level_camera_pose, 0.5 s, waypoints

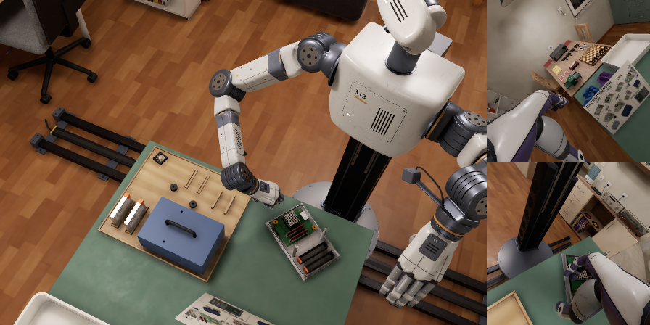R 111 1402 694, 0 100 3, 100 0 0, 47, tips 15 16 124, 24 78 125, 6 78 125, -10 40 65, -21 39 59. L 335 884 286, 0 100 0, 62 0 79, 96, tips 15 12 123, 21 -106 124, 4 -106 125, -13 -107 122, -28 -104 102. Base. Camera 1487, 2 86 51, 100 -3 0
R528850423500600503600500500047t500500500i500500500m500500500r500500500l500500500 L584721321500600500562500579096t500500500i500500500m500500500r500500500l500500500 B500500500

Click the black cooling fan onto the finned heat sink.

R499850439501600501578500437047r500500501
